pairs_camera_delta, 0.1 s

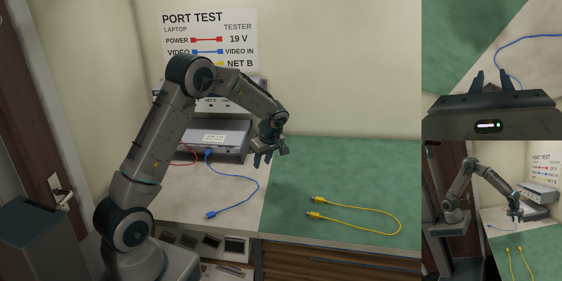R 179 77 1227, -7 71 70, -86 31 -40, 36. Camera 781, -9 -87 -49

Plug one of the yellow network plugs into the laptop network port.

position x=+52 y=+16 z=-30 rotation rx=-1.2 ry=-10.8 rz=-6.1
